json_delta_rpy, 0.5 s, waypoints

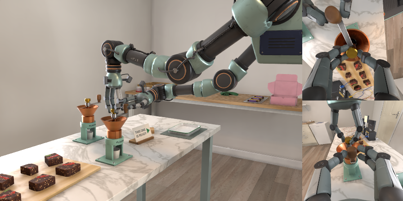R 631 23 206, 21 96 -17, 98 -21 0, 24, tips 0 -21 145, 12 20 147, -12 20 146. L 633 113 208, -1 0 -100, -89 46 1, 17, tips 0 18 144, 12 -17 146, -12 -16 146. Base. Camera 14 1005 422, 45 -88 -16, -89 -46 1

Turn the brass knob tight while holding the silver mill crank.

{"right": {"position": {"x": -0.2, "y": -0.1, "z": 0.0}, "thumb": {"thumb_x": 0.0, "thumb_y": 0.2, "thumb_z": -0.1}, "index": {"index_x": 0.0, "index_y": 0.0, "index_z": 0.1}, "middle": {"middle_x": 0.0, "middle_y": -0.5, "middle_z": 0.7}}, "left": {"position": {"x": 1.5, "y": 0.8, "z": 0.7}, "rotation": {"roll": -0.4, "pitch": -0.1, "yaw": -62.6}, "grip": 0.02, "thumb": {"thumb_x": 0.0, "thumb_y": -23.2, "thumb_z": -11.6}, "index": {"index_x": 0.0, "index_y": 19.0, "index_z": -8.0}, "middle": {"middle_x": 0.0, "middle_y": 18.0, "middle_z": -7.6}}}
